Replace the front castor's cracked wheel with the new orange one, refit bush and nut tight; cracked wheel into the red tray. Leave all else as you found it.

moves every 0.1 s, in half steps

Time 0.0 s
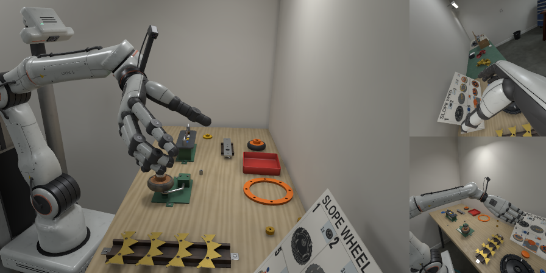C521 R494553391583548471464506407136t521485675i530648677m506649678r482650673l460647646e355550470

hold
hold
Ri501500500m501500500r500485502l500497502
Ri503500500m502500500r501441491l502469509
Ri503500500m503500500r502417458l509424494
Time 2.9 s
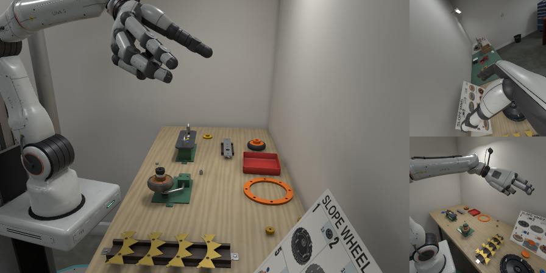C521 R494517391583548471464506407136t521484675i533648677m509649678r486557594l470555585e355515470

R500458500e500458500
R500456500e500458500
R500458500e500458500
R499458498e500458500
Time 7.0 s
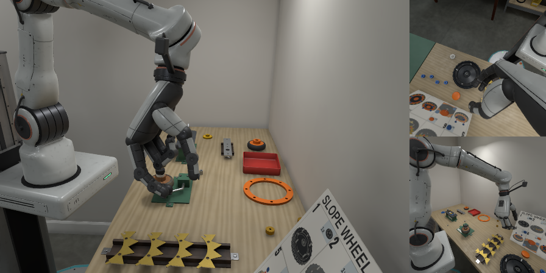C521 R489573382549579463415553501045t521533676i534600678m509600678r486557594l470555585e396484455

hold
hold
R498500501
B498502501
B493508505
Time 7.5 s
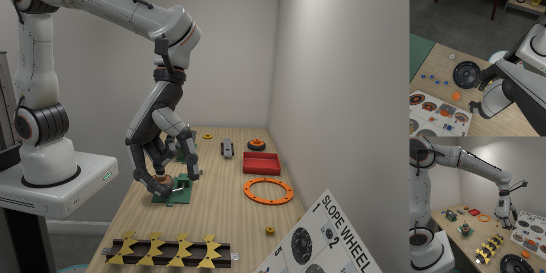C521 R489573382549579463415553501045t521533676i534600678m509600678r486557594l470555585e396484455

B485517510
R496496506500500500500 B477526515
B470533520
B465538524
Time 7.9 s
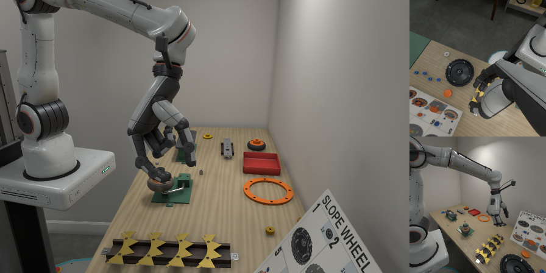C521 R486573399551579466415553497045t521533676i534600678m509600678r486557594l470555585e390484468

B461543527
B457548530
B455549530
B455548530
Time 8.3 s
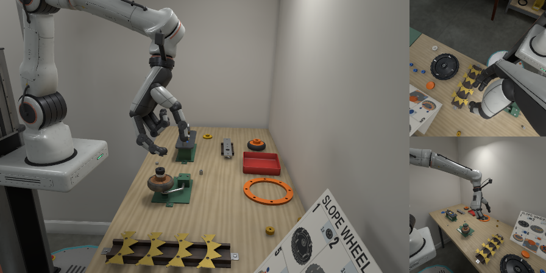C521 R480573434553579470416553490045t521533676i534600678m509600678r486557594l470555585e378484494

B456547530
B460543527
B465539524
B471533521
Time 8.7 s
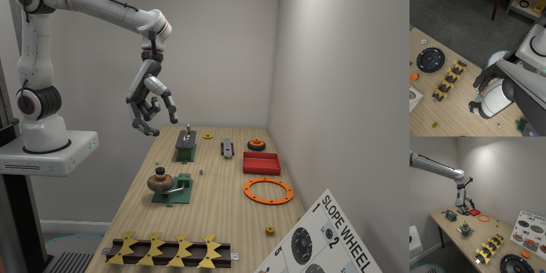C521 R469573466556579474417553483045t521533676i534600678m509600678r486557594l470555585e363484518

B477527517
B484518511
B491509506
R502500496
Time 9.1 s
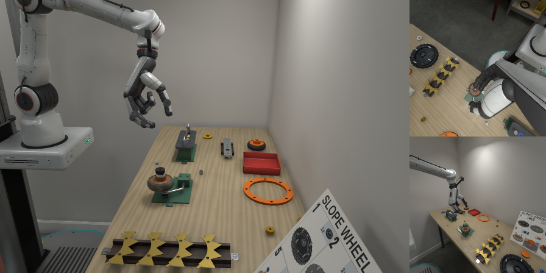C521 R464573480557579476418553480045t521533676i534600678m509600678r486557594l470555585e357484528

hold
hold
hold
hold
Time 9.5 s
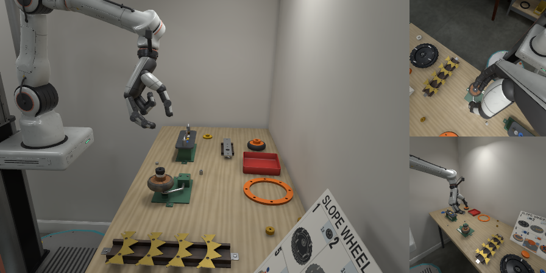C521 R465573480557579476418553480045t521533676i534600678m509600678r486557594l470555585e357484528

hold
R498502498502504502500
R498506498504508504500
R500512496507516505500
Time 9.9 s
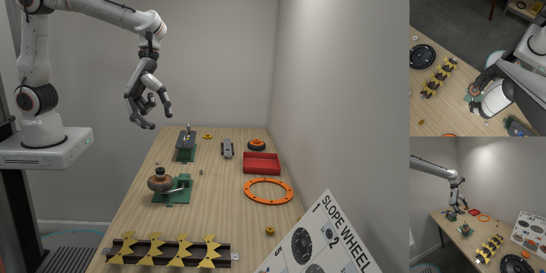C521 R464574480554580476416552485045t521533676i534600678m509600678r486557594l470555585e358484527

R499516494511522507500
R499524494515528508500
R499528494517532510500
R501530494517532510500
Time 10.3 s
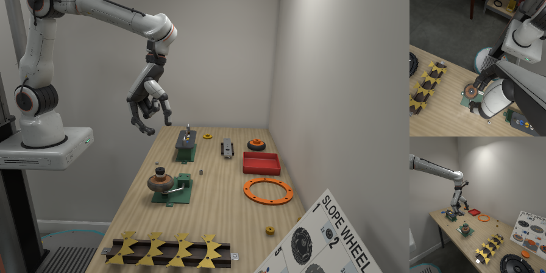C521 R464580478543587474412546509045t521533676i534600678m509600678r486557594l470555585e368487524

R502530496517530510500
R502530496517532510500
R502530496517532510500
R502532496517532510500
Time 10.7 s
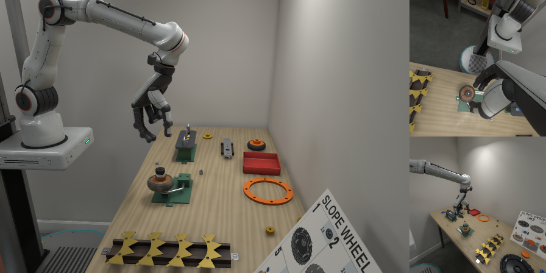C521 R464587478529593477414536536045t521533676i534600678m509600678r486557594l470555585e379493518

R502532496517530510500
R502530496517530510500
R500532496517532510500
R500532496517532510500
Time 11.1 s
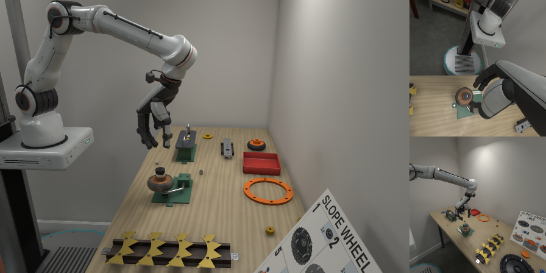C521 R464593477517597483421524557045t521533676i534600678m509600678r486557594l470555585e389500511

R502532496517532510500
R502532496517532510500
R502532496515532510500
R500526498515528508500
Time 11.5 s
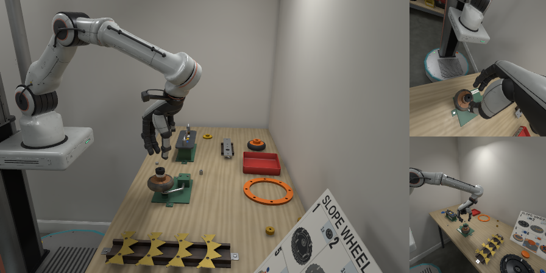C521 R464601477504600494439507579045t521533676i534600678m509600678r486557594l470555585e396508504

R500522498513524507500
R500516498508516503500
R498510500506510501500
R498504500
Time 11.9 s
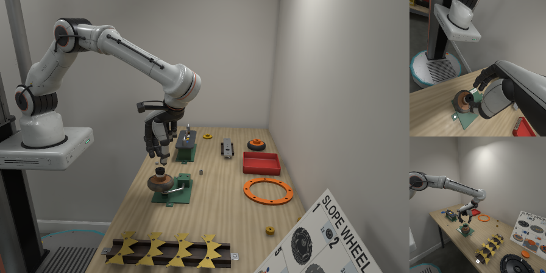C521 R464605477500600500448500585045t521533676i534600678m509600678r486557594l470555585e398512499

hold
R498498500500500500500
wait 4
R498498502
R496498502
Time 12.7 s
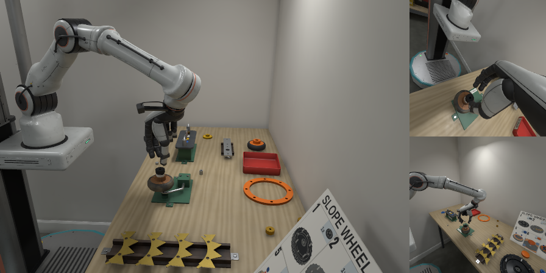C521 R464605477500600500448500585045t521533676i534600678m509600678r486557594l470555585e398513499

hold
hold
hold
R500514500
R500530500
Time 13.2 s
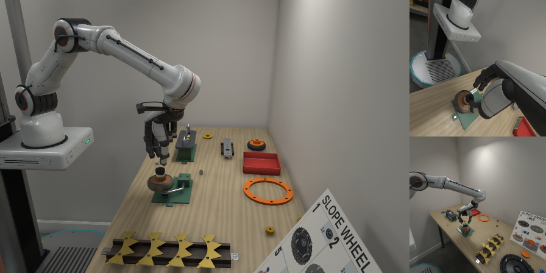C521 R464606477500600500448500585045t521533676i534600678m509600678r486557594l470555585e399513499

R500544500
R500546498
R498538500
R498520500
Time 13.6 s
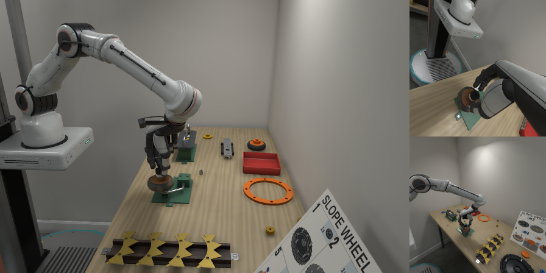C521 R464616477499600500448499586045t521533676i534600678m509600678r486557594l470555585e401516498

R498506500
hold
hold
hold
Rt500505500i500495500m500495500
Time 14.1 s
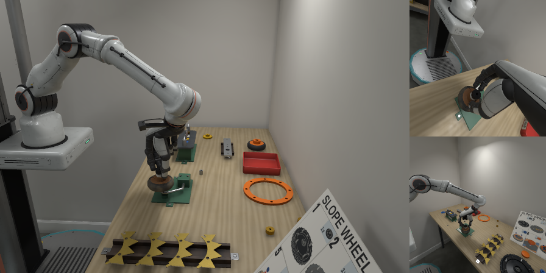C521 R464617477500600500448500585045t521533676i534600678m509600678r486557594l470555585e401516498

Rt500510500i500489500m500489500
Rt500511500i500488500m500488500
Rt500510500i500489500m500489500
Rt500504501i500499500m500499500
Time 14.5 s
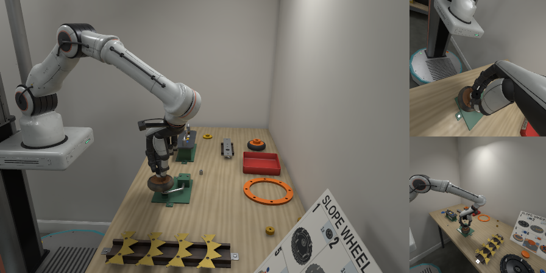C521 R464617477500600500448500585025t521543676i534589678m509590678r486557594l470555585e401516498

Rt501512496i499495497m500494496r500500498l500500498
Rt503527490i497488495m499487493r500500496l501500496
Rt504537484i497481493m499480491r500500496l501501496
Rm499481492r500500496l501501496
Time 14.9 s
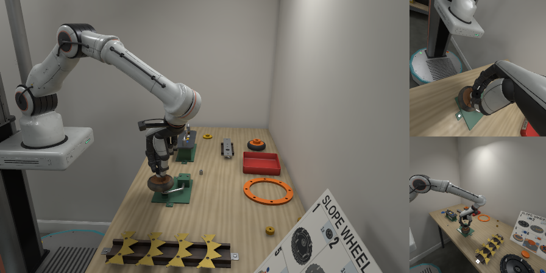C521 R464617476500600500448500585021t521545676i534588677m508589677r486557590l470556581e401516498

Rt504536486i497481494m499480492r500500496l501501496
Rr500501496
Rr500501496l500501497
Rr500501496l500501497
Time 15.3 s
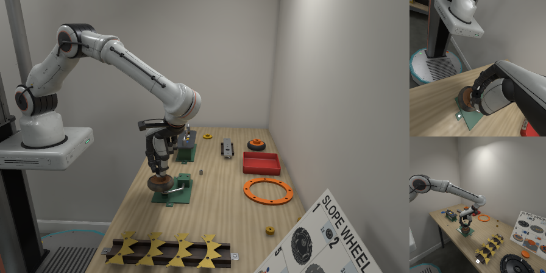C521 R464617477500600500448500585021t521545676i534587678m507588678r486558585l470557577e401516497

R498498502500488500500
R498496502500468500500t504537485r499501497l500501497
R498498500498444500500
R498498500498418500500t502537485r499502498l500501498
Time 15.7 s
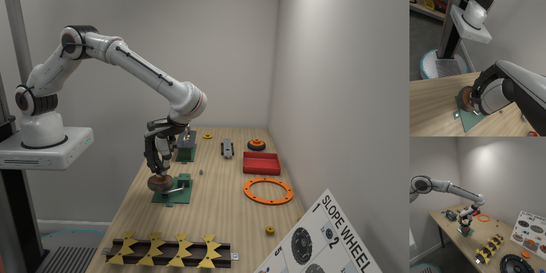C521 R464617477501600501430500571020t524545676i534587678m507587677r486558581l469559573e404518500

R500496500498404500500
R500496500496398500500t496536485i497480493m501485493r500502499
R498496500496398500500
R500496500496396502500
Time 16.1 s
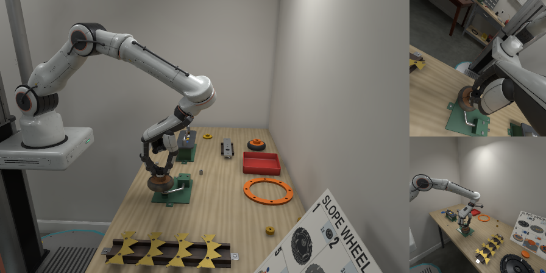C521 R465617477501600501400501505020t525545676i534587678m508586677r486560580l469559572e405515510

R500496500496398502500
R498496500496398500500t498536485i497481493
R498496500498400500500
R498496500498400500500
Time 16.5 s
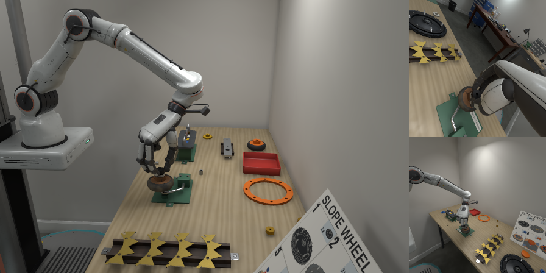C521 R465617477500600501424500435020t522545676i534586678m508587678r486561580l469559572e397504520

R498496500498398498500
R498496502498402498500
R498494500498400498500
R498496500498400498500
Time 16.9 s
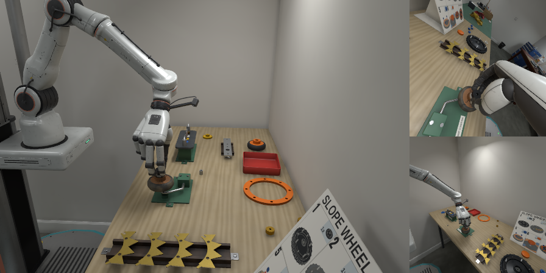C521 R464617477499600500491500400020t521545676i534585677m508588678r486561580l469559572e380492525

R496494500500410498500
R496494500500432496500
R498496498500460496500
hold
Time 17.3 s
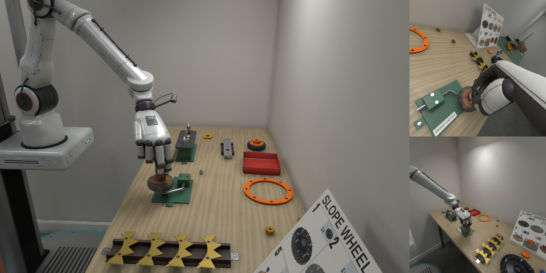C521 R464617478499600500544500410020t521545676i535586677m508588678r486561580l469559572e367487524

R498496498500498498500
hold
hold
R498494498t500519494i498491497m500490496
Rt501500500i500500501m500499500
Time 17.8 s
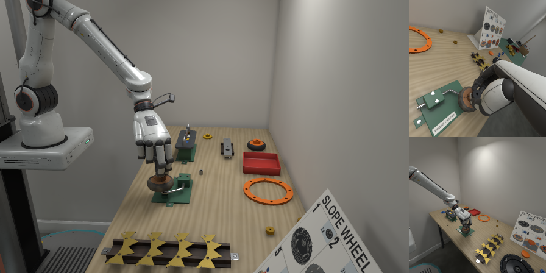C521 R464617477500600499545499410020t521545676i535586678m508588678r486561580l469559572e367487525

Rt500499500i500501500m500501500
R498494496502502500500t500499500i500501500m500502500
R490498481502512500500t499499499i500502499m500502499
R482500464500524500500t499499499i500503499m500503499
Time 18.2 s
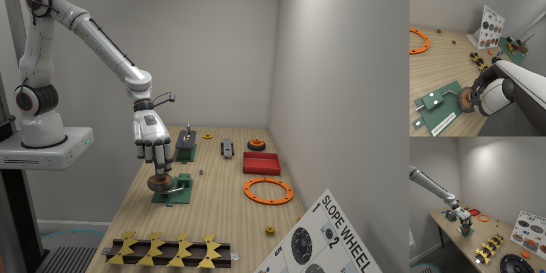C521 R464616476500600500541500409028t522539676i535588678m508590678r486561580l469559572e367487524

R482502460500530500500t499500499i500504500m500503500
R488500461500530500500
R500500462500530500500t501507498i500501500
R512500465498532500500t503509498
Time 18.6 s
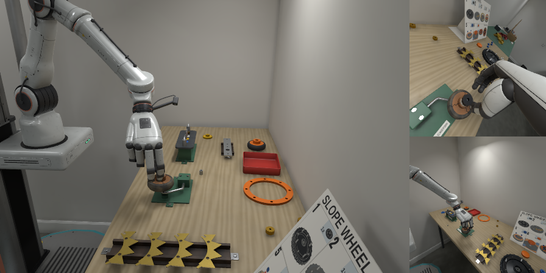C521 R461616468500600501521501402037t516534676i535591678m508593678r486561580l469559572e371488522

R526498479498532500500t506509499
R532498497500532500500
R528498517500532500500t508501501r501500500l499500500
R516500533500532500500t506496501
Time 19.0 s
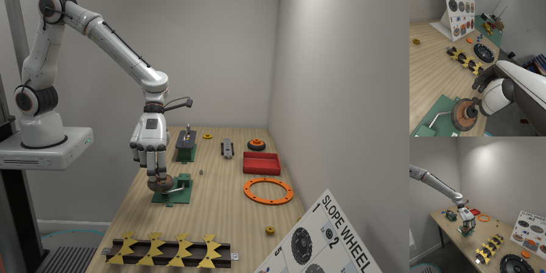C521 R466616465501600500500500400023t519547674i535591677m508593678r486561580l469559572e379492521

R500502540500530500500t504492502
R490502539500530500500t501487503r499500500l501500500
R478504535500530502500t496485503
R467504530500530502500t492486503
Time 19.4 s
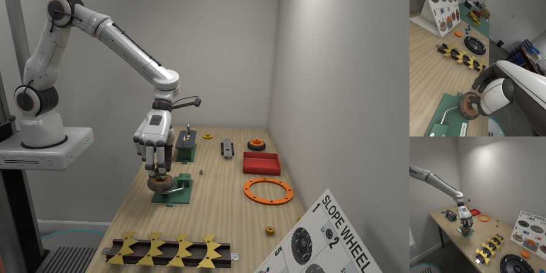C521 R466616473501600500475500403028t531543675i535591677m508593678r486560580l468559572e384494523

R459504516502530502500t489490502
R456502505502532502500t490497500
R463500492502530502500t494502499
R468498483500530502500t497505499
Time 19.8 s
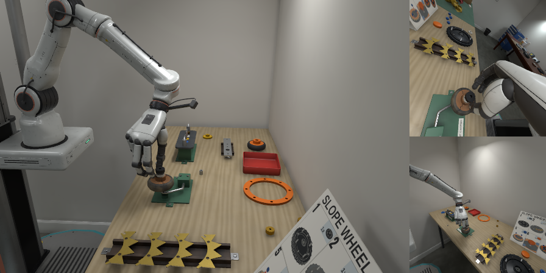C521 R458616475501600500454500411038t518533676i535591677m508593678r486560580l468559572e384494523

R475498474500530502500t500506499
R485500467500530500500t502507499
R501500468500530500500t504508499
R517500474500530500500t506506499
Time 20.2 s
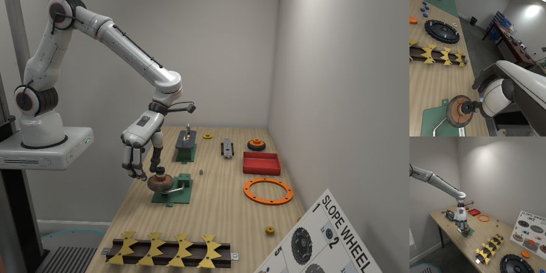C521 R455616469501600500435500424031t513540675i535591677m508593678r486560580l468559572e387497519

R531498491500532500500t509504500
R535498508500532500500t509498501
R527502525500530500500t506493502
R520502534500530500500t503489503
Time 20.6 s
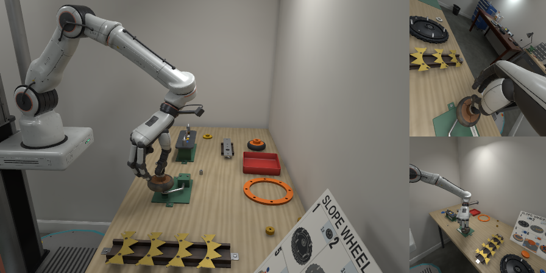C521 R460616468500600499421500438018t524553672i535591677m508593678r486560580l468559572e395503517

R508504541502530500500t498486503
R496504543502530500500t493486503
R482502542502530500500t490487502
R472504537502530502500t488494501
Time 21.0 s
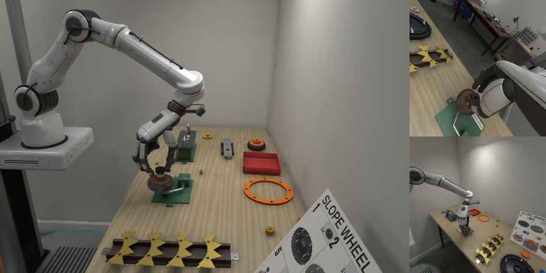C521 R462616477501600499408501460037t528534676i535591677m508593678r486560580l468559572e399506517

R464502522502530502500t489502499
R461500510502530500500t492506499
R462498498502530500500t496508499
R465498488502530502500t500509499
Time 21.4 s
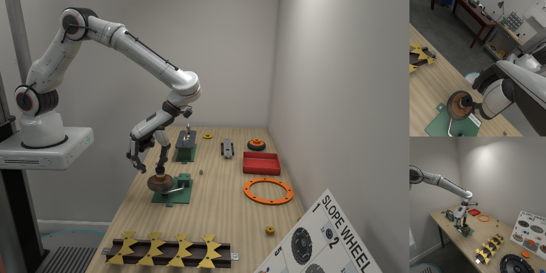C521 R455616480501600500402501481035t515535675i535591677m508593678r486560580l468559572e396504516

R477500476500530502500t503508499
R493500469500532500500t506507499
R513500470500532500500t507503500
R528502481500530500500t508498501
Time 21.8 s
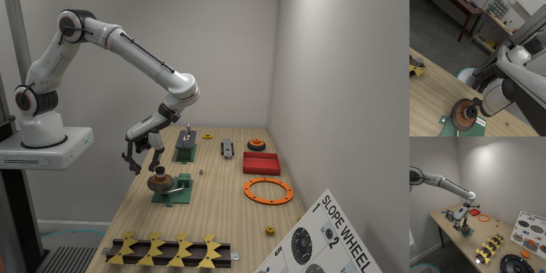C521 R453615475501600500400501504022t517549673i535591677m508593678r486560580l468559572e398507511

R536502496500530500500
R535502508502530500500t503489503
R532502521502530500500t499484504r501500500
R527502531502530500500t494483504
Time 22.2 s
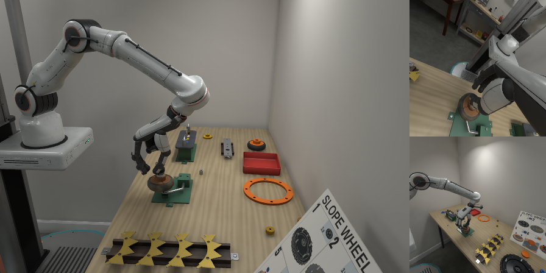C521 R459615475500600500404500526020t531551672i535591677m508593678r486560580l468559572e403514506

R518502540500530498500t489484503
R505504548502530498500t487490502r499500500
R490502543502530500500t488500499
R479498534502530500500t492506499
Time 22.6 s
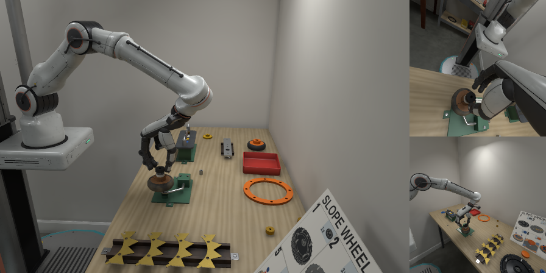C521 R462616482500600499411500545041t522530676i535591677m508593678r486560580l469559572e403514507

R470498525502530500500t496509498
R465498516502530500500t500510499
R466498500502530500500t504510499
R472498481502532500500t507509499
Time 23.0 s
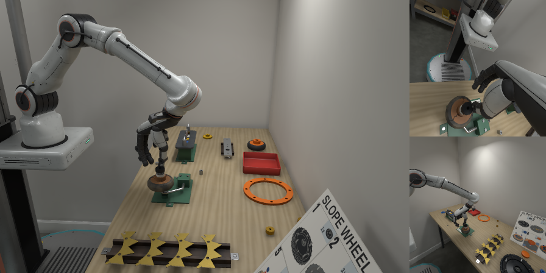C521 R456615487500600500424500565030t512540674i535591677m508593678r486560580l469559572e398509506

R489500467502532500500t509505500
R504502463500530500500t509500501
R516502462500530500500t507495502
R524502463500528498500t503491502
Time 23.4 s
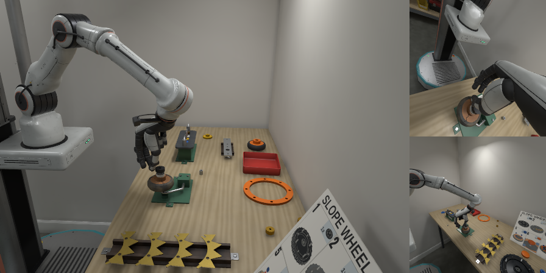C521 R456615480500600500441500581019t525551673i535591677m508593678r486560580l469559572e396510501

R540500476500518498500t499489502
R546500495t498492501
R532500503t497495501
R510500503500500498500t497498501i500501500r500500501l501499501
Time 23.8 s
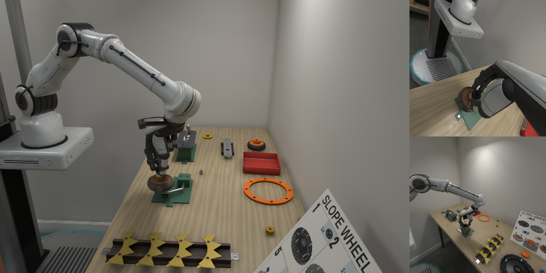C521 R464616477500600500448500585030t524540675i535591677m508593678r486560580l469559572e401516498

Rt498500501r500497504l501498505
Rt499501501i499501500m501500500r501496505l500498504
Rt500500501i499499501m501497500r500498512l501498511
R498496500t500505501i499493501m501495500
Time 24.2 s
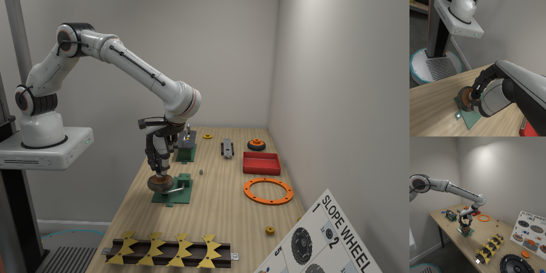C521 R465616477500600500448500585032t521539676i534592677m509593678r487557585l469557577e401516498

Rt500510500i500494500m500495500
R498496500t500503500i500499499m500499499
Rt500502498i499497498m500497498r500500499l500500499
Rt501509497i498494498m500494497r500500496l500500496
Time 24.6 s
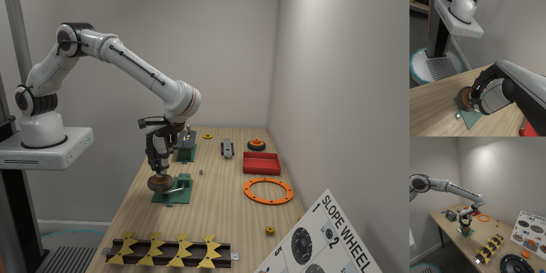C521 R465615477501600500448500585026t521543677i534590678m509591678r486557594l470556585e401516498

R498496500500498500500t502516495i498490497m499491496l501501496
R498496500500480500500r500500496l501501496
R500496502500458500500t501515496m500491497r499500496l501501496
R500496504498434500500i499491498r499500496
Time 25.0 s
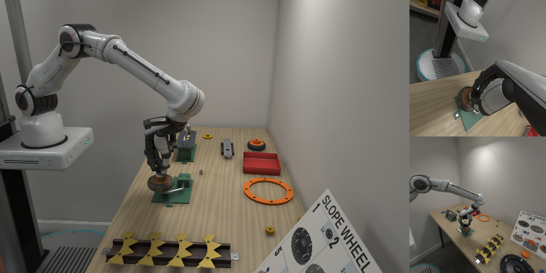C521 R465615477501600501435500576023t522544676i534589678m508589677r486557588l470557579e402517499

R500496504498416500500r500501496l500501497
R500496504498404502500r500501496l500501497
R498496504496402502500
R498496504496404502500t499515496r500501496l500501497
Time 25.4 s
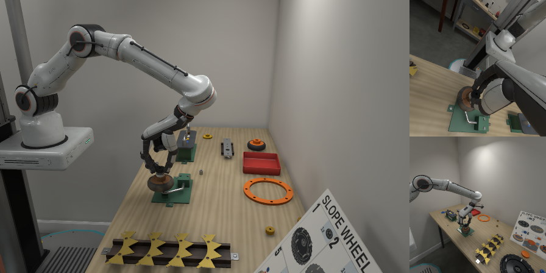C521 R465615477501600501402501520023t523544676i534588678m509589678r486558583l469558575e405516508

R499496506496404502500
R499496506498404502500
R497496506498406500500r499502499l500501499
R496496504498404500500
